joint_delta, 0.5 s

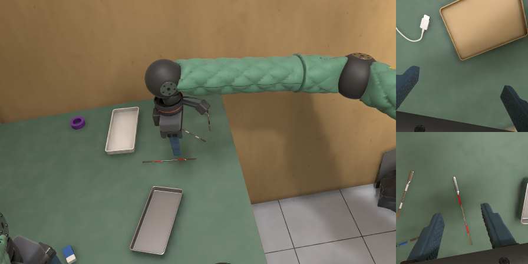R joints 79 36 -66 83 79 -105 18, 910 -231 75, 0 0 -100, -42 91 0, 50. L joints 104 44 -89 86 99 -101 43, 870 281 216, 0 0 -100, 0 100 0, 110. Torso joints 484. Camera 462 375 826, 38 -61 -69, -89 -44 -11

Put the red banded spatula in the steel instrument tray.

R501474495454486510479476 L500500500499500500500500
